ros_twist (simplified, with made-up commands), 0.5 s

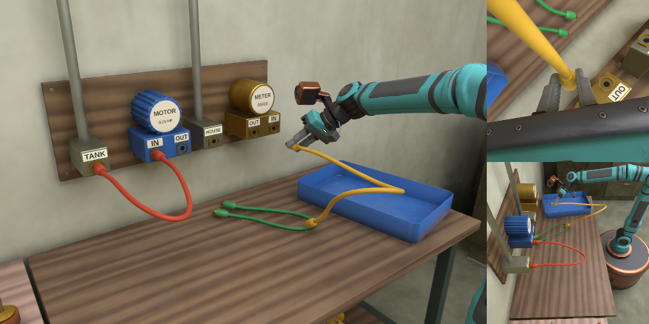R 696 -84 987, 63 39 -67, 14 79 59, 24. Camera -101 778 1392, 72 -59 -37, -64 -77 -1

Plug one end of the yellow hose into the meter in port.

twist: {linear: {x: 0.049, y: -0.013, z: 0.023}, angular: {x: 0.05, y: -0.11, z: 0.07}}
gripper: {position: 0.000}
